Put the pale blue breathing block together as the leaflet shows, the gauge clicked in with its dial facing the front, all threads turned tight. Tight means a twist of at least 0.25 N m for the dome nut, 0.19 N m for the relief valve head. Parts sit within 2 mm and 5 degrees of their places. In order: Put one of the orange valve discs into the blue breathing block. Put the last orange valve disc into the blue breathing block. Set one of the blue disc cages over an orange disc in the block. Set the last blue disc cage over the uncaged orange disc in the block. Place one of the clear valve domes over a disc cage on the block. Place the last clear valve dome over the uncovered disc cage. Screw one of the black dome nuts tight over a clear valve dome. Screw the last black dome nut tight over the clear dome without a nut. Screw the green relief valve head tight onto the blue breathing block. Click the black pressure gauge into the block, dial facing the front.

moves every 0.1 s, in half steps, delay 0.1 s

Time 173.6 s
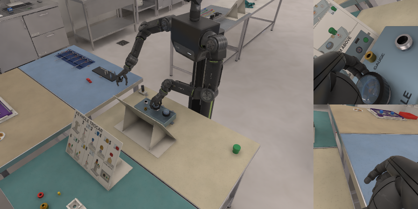C540 R434749603507588454401500485033t513508604i513570605m505537562r492534555l482533550e481675688 L500770562501600501589499545052t512493604i520428605m505428605r492464547l482465543e586719533

L502508500
hold
hold
hold
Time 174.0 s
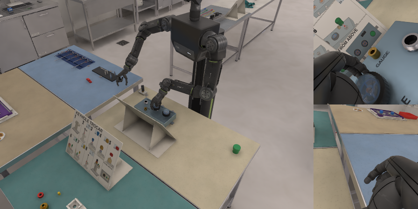C540 R434749603507588454401500485033t513508604i513570605m505537562r492534555l482533550e481675688 L500771562500600500582500557052t513493604i520429605m506428605r492464547l482465543e585720537

hold
L502500500500508500500
L502500500500546500500
L502500500502588500500e499476400
L502502500502618500500
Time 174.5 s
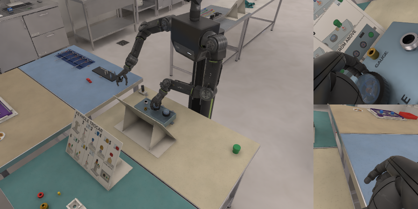C540 R434749603507588454401500485033t513508604i513570605m505537562r492534555l482533550e481675688 L500771562501600500587500550052t513493604i520429605m505428605r492464547l482465543e586719535

L502500500502628500500
L502500500502630500500e438424367
L504500502504628500500
L504500502504624500500
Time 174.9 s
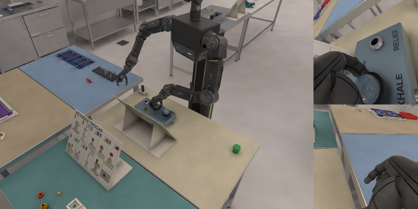C540 R434749603507588454401500485033t513508604i513570605m505537562r492534555l482533550e481675688 L500771562500600499597499477052t513494604i520429605m505429605r492464547l482465543e580711512

L504500502504618500500
L504500498502610498500
L501500494500602498500
L499500494500600498500t505477498i499508500m501509499
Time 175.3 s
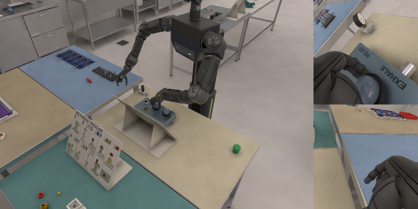C540 R434749603507589454401500485033t513508604i513570605m505537562r492534555l482533550e481675688 L500771563500600500555500417052t510494604i519430605m505429605r492464547l482465543e558691497

L502500498502610500500
L504500500504622500500
L504500500504628500500t499479498i499511500e431508577
L502500502502630498500
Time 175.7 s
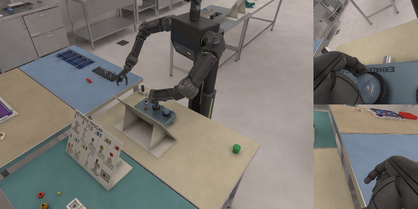C540 R435749604507588454401500485033t513508604i513570605m505537562r492534555l482533550e481675688 L500771562500600499491499400052t514493604i519428605m505428605r492464547l482465543e546687503

L502500502500630498500
L502500502500620500500e445508597
L502500502500582500500
hold
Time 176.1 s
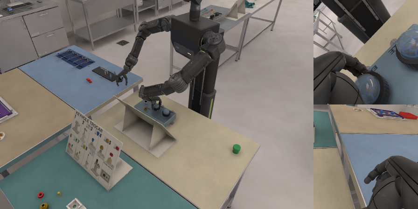C540 R434749603507588454401500485033t513508604i513570605m505537562r492534555l482533550e481675688 L500771562500600501423500436052t514493605i520429606m506428605r492464547l482465543e534688519

L504500500
hold
hold
Lt500485499i499507500m500507499
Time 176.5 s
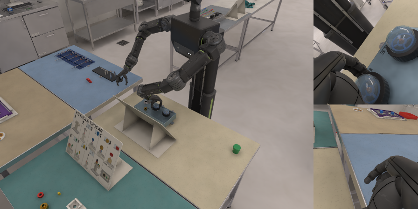C540 R434749603507588454401500485033t513508604i513570605m505537562r492534555l482533550e481675688 L500771562500600501413501450052t514493605i520429606m506429605r492464547l482465543e532688523

Lt500496500i500502500m500502500
Lt500501500i500499500m500499500
L504500502500492500500t500501500i500499500m500499500
L502500502500456500500t500501500i500498500m500498500
L502500500500416500500t500502500i500497500m500497500
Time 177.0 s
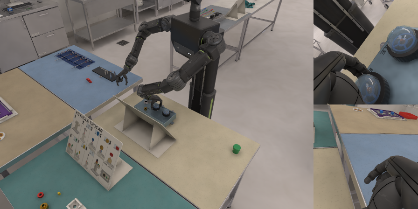C540 R434749603507588454401500485033t513508604i513570605m505537562r492534555l482533550e481675688 L500771562500600500415500447056t514496605i520427606m506427605r492464547l482465543e532688522

L504500498500390500500t500504500i500495500m500495500r500500501l500500501
L504498498500380500500t500504500r500501503
L504498498500378500500t499502500l500502504e577508423
L504498500500376500500r500501505l500501503
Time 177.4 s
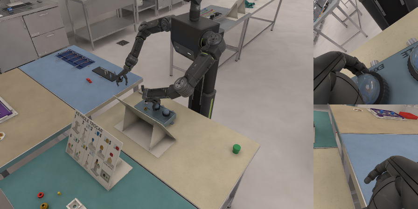C540 R434749603507588454401500485033t513508604i513570605m505537562r492534555l482533550e481675688 L500772562501600499466499406065t513500605i520423606m506423605r492465549l482465544e542691511

L504498500500376502500l501502503
L504498502502378502500l501501502e576512457
L505496506504380502500r500500502l501501502e597546485
L505496506504380504500
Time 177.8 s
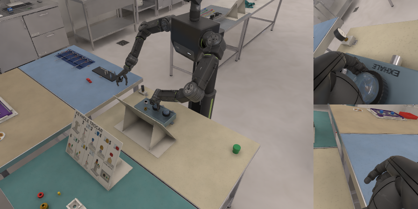C540 R434749603507588454401500485033t513508604i513570605m505537562r492534555l482533550e481675688 L500772562502600498540498408065t513500605i520422606m506422605r492466553l482468548e555691499

L502496502502378504500r500500502l500500501
L500496498500376504500
L500498496498374504500
L499500494496374502500l500499501
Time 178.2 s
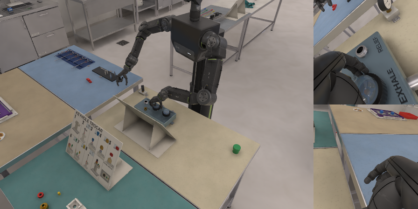C540 R435749603507588454401500485033t513508604i513570605m505537562r492534555l482533550e481675688 L500771563502600501592499460065t513500605i520422606m506422605r492466555l482468549e576707506

L502500496496374502500e557562641
L504500496496374502500r500501500
L504498498496376502500
L504498500496382500500
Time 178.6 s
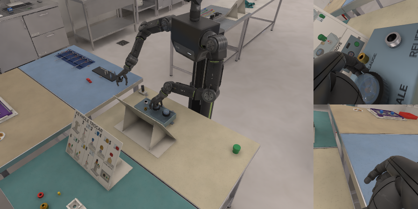C540 R434749603507588454401500485033t513508604i513570605m505537562r492534555l482533550e481675688 L500772562501600502594499535065t513500605i520422606m506422605r492466555l482467550e588719530

L504498502496418500500
hold
hold
hold
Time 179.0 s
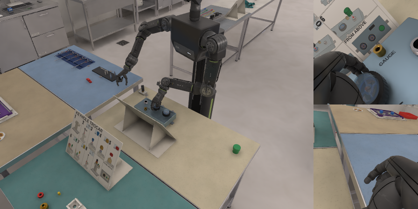C540 R434749604507588454401500485033t513508604i513570605m505537562r492534555l482533550e481675688 L500772562500600501569499572065t513500605i520422606m506422605r492467555l482467550e587721549

hold
L502498500t500497500i500501500m500503500e501500512
Lt500495500i500503500m500505500e504500518
Lt500495500m500505500
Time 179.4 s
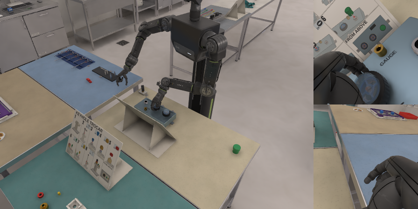C540 R434749603507588454401500485033t513508604i513570605m505537562r492534555l482533550e481675688 L500771562500600500569500573063t513499605i520423606m506424605r492467555l482467550e587721550

Lt500495500i500503500m500505500e506500518
L502500500500502500500t500495500i500503500m499500500
L504500500500504500500t500499500i500503500m500499500
L504498500500512500500t500501500i500503500
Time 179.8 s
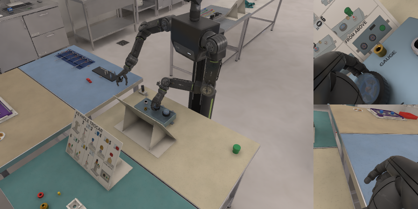C540 R434749603507588454401500485033t513508604i513570605m505537562r492534555l482533550e481675688 L500772562501600500569500572055t513494604i520426606m505426605r492467555l482467550e588721553

L504498500500526500500t500493500i500502500m500504500
L502500500500562500500t500484499i500506500m500509499r500500498l500500498
L502500500500598500500t501478497i500509499m500511498
L502500498502622502500i500510499r500500497l501500498e503478351
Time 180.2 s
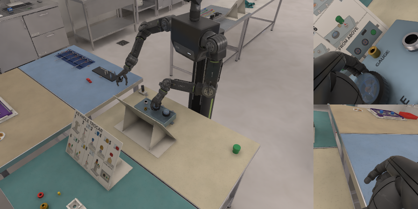C540 R434749603507588454401500485033t513508604i513570605m505537562r492534555l482533550e481675688 L500772562501600500585499553053t512492605i520427606m505427605r492467554l482467549e590721548

L502498498502632502500t502479497i499511499m500512498l501500498
L502498500504634500500t503479497i499510500r500500498
L502498500504634500500r500500498l500500498
L504498500504634500500r500500498l500500498
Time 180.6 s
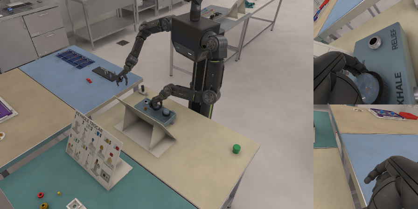C540 R434749603507588454401500485033t513508604i513570605m505537562r492534555l482533550e481675688 L500772562501600499597499474052t512493604i519428605m505428605r492467552l483467547e587716521

L504498500504632500500
L504500496502632498500m501510498r500500498l500500498
L502500496502630498500
L502498496502632500500
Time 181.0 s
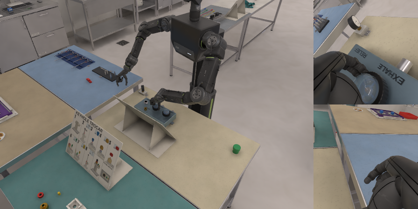C540 R434749603507588454401500485033t513508604i513570605m505537562r492534555l482533550e481675688 L500772562500600499546499411052t511493604i519428605m505428605r492467549l482467545e566699501

L502498498504634500500m500511499r499499499l500499499
L502498500504636498500
L502498500502634498500e397478582
L502498502500634498500
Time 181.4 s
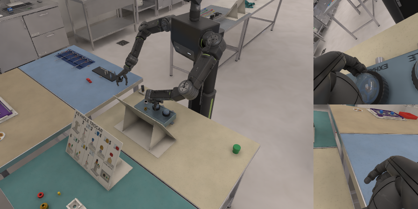C540 R434749603507588454401500485033t513508604i513570605m505537562r492534555l482533550e481675688 L500772562500600500466500406052t513492604i519427605m505428605r491466548l482466543e548694507

L502498502500626498500r500499499l500499499
L502498502500588498500e444482569
L504498500
hold
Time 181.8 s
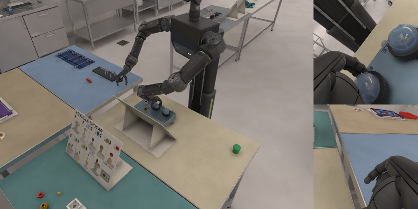C540 R434750604507588454401500485033t513508604i513570605m505537562r492534555l482533550e481675688 L500772562500600501415501448052t514492604i519427605m505428605r491465547l482465543e534690522

hold
Lt499478497r500499500
Lt500483499i500507500m500508499
Lt500494500i500503500m500503500
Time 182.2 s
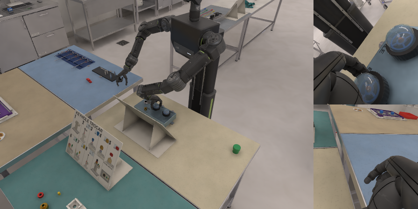C540 R434749603507588454401500485033t513508604i513570605m505537562r492534555l482533550e481675688 L500772562500600501413501450052t513492604i519428605m505428605r492465547l482465543e533689523

Lt501500500i500499500m500499500r500501500
L504498500t501501500i500498500
L504498502500492500500t501501500i500498500m500498500
L504498502500456500500t501502500i500497500m500498500e517500470
L504500500500416500500t500506500i500494500m500494500r500500501l500500501
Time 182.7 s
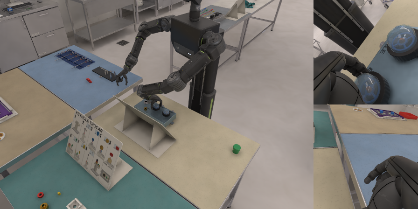C540 R434749603507588454401500485033t513508604i513570605m505537562r492534555l482533550e481675688 L500772562500600500415501447057t514496604i519425605m505426606r492465547l482465543e533689523

L504500498500390500500t500506500i500496500m500496500r500500503l501502502e559506420
L504498498500380500500t499503500i500499500r500499504l500501503
L504498498500378500500t499500500m501500500r500501505l501502503
L504498500502378502500t499498500r500501503l500501504
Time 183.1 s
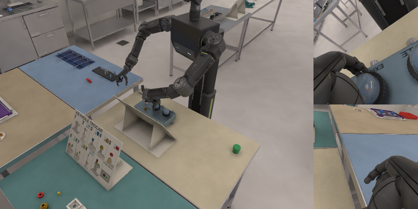C540 R434749603507588454401500485033t513508604i513570605m505537562r492534555l482533550e481675688 L500772562501600499466499406067t513501604i519421606m505422606r492465550l482466545e542690511

L502498500502378502500r500500502l500500503e567496440
L504498502502380502500r500500502l500500503e564502454
L505496506502382502500e582532478
L505494508504382502500r500500502
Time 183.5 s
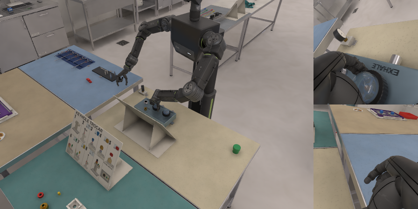C540 R434749603507588454401500485033t513508604i513570605m505537562r492534555l482533550e481675688 L500772562502600498539498408065t513500604i519422606m506422606r492466554l482467549e554691499

L503494506502378504500
L500496500500376504500r500500501
L499498494498374504500
L499500494496374504500
